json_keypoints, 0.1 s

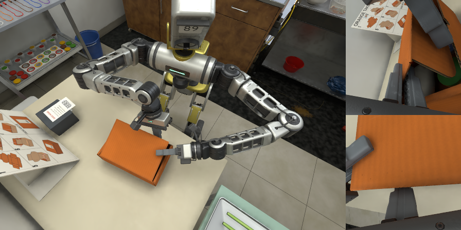R 411 39 104, 26 25 -93, 2 -97 -25, 0. L 472 73 119, 38 -90 -20, -38 5 -92, 6. Base. Camera 642 175 728, -48 -17 -86, -38 93 3
{"right": {"points": [380.1, 9.5, 216.4, 410.8, 48.9, 106.8, 411.2, 29.5, 101.8]}, "left": {"points": [426.6, 181.2, 143.7, 467.1, 73.4, 107.5, 477.0, 72.2, 131.4]}, "base": [0.0, 0.0, 0.000]}

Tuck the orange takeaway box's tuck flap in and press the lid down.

{"right": {"points": [377.8, 9.1, 259.6, 409.3, 48.6, 150.2, 409.6, 29.3, 145.2]}, "left": {"points": [426.1, 181.1, 141.9, 466.6, 73.0, 107.6, 474.5, 72.0, 126.2]}}
